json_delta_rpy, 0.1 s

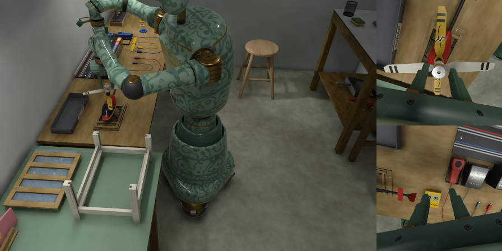R 422 -333 975, 1 0 -100, -5 -100 0, 38. L 472 -37 934, 0 0 -100, -95 31 0, 38. Base. Camera 674 1244 1768, -33 -69 -65, -91 42 2

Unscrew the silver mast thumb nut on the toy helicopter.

{"left": {"position": {"x": 0.5, "y": -0.2, "z": 0.2}, "grip": 0.00}}
